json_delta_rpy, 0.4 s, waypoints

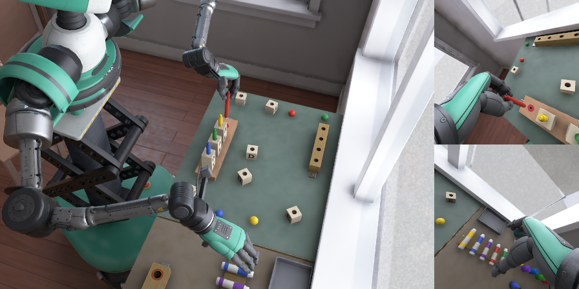R 602 -358 192, 0 -1 -100, 100 0 0, 96, tips 15 -12 123, 21 106 124, 4 106 125, -13 107 122, -28 104 102. L 434 177 157, 0 0 -100, -59 -81 0, 5, tips 15 -35 124, 24 -57 126, 6 -54 126, -10 -41 61, -21 -40 55. Base. Camera 708 -805 1157, -19 60 -78, 95 31 1

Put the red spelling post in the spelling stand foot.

{"right": {"position": {"x": -0.3, "y": 0.0, "z": 0.1}, "rotation": {"roll": 0.3, "pitch": -0.1, "yaw": -0.3}, "thumb": {"thumb_x": -0.1, "thumb_y": 0.0, "thumb_z": 0.0}}, "left": {"position": {"x": -0.4, "y": -13.1, "z": -18.7}, "rotation": {"roll": 1.4, "pitch": -1.4, "yaw": 0.0}, "grip": 0.00, "thumb": {"thumb_x": 0.8, "thumb_y": -6.2, "thumb_z": -1.3}, "index": {"index_x": -0.8, "index_y": 4.2, "index_z": -0.8}, "middle": {"middle_x": 0.4, "middle_y": 1.4, "middle_z": -0.6}, "ring": {"ring_x": -0.1, "ring_y": -0.2, "ring_z": -0.1}, "little": {"little_x": 0.3, "little_y": 0.0, "little_z": -0.1}}, "base": {"forward": -0.3, "left": -0.5, "turn_left": 0.0}}
